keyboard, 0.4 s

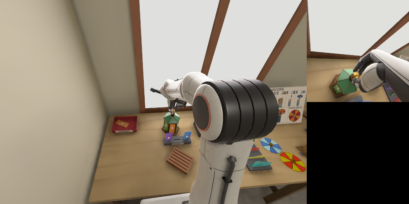R 136 612 641, -1 100 1, 54 0 84, 20, tips 22 46 176, 34 87 178, 9 87 178, -14 61 79, -31 60 73. Base. Camera 819, 0 64 77, 100 0 0

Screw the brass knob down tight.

> a2 f1 w1 e39 x15
